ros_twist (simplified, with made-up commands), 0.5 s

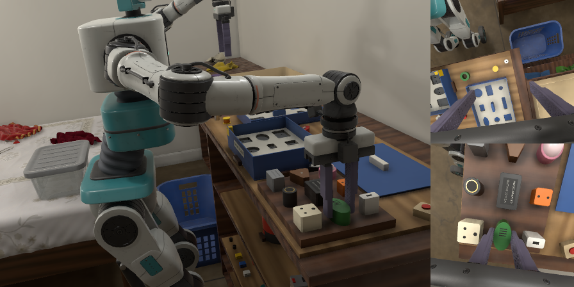R 451 -462 57, 0 0 -100, 100 7 0, 38. L 369 392 290, 0 0 -100, 0 100 0, 128. Base. Camera 132 -1187 510, 10 93 -35, 99 -14 -10

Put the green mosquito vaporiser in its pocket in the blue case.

right_twist: {linear: {x: 0.000, y: 0.000, z: 0.032}, angular: {x: 0.00, y: 0.00, z: 0.00}}
right_gripper: {position: 0.028}
left_twist: {linear: {x: 0.000, y: 0.000, z: 0.000}, angular: {x: 0.00, y: 0.00, z: 0.00}}
left_gripper: {position: 0.128}
cmd_vel: {linear: {x: 0.000, y: 0.000}, angular: {z: 0.000}}
